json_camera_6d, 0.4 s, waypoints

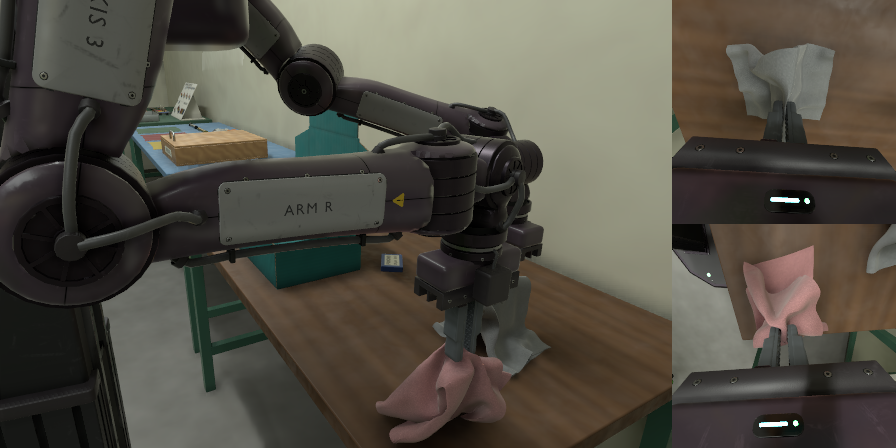R 145 142 530, 0 94 33, 88 -16 45, 9. L 266 105 754, 0 94 33, -49 -29 82, 4. Base. Camera 446, 0 -94 -33
{"right": {"position": [0.145, 0.142, 0.530], "rotation": [-0.481, -0.290, 0.827, 0.877, -0.162, 0.453], "gripper": 0.009}, "left": {"position": [0.266, 0.105, 0.754], "rotation": [-0.873, 0.162, -0.460, -0.487, -0.286, 0.825], "gripper": 0.004}, "base": [0.000, 0.000, 0.000]}

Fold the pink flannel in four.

{"right": {"position": [0.145, 0.142, 0.530], "rotation": [-0.481, -0.290, 0.827, 0.877, -0.162, 0.453], "gripper": 0.005}, "left": {"position": [0.266, 0.105, 0.753], "rotation": [-0.873, 0.162, -0.459, -0.487, -0.286, 0.825], "gripper": 0.006}, "base": [0.000, 0.000, 0.000]}
